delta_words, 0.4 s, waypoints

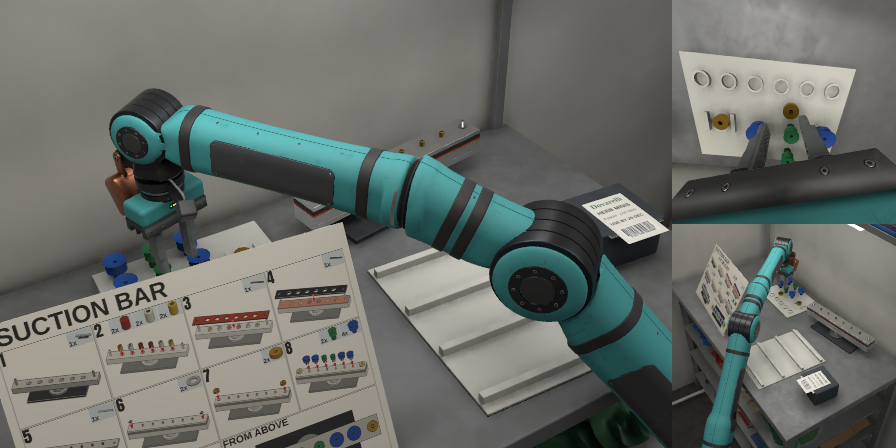R -276 763 984, 0 100 0, -68 0 -73, 41. Base. Camera 849, -3 59 81, 100 4 0

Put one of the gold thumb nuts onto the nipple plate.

R left 10 down 63 near 6 ccw 2 B500500500
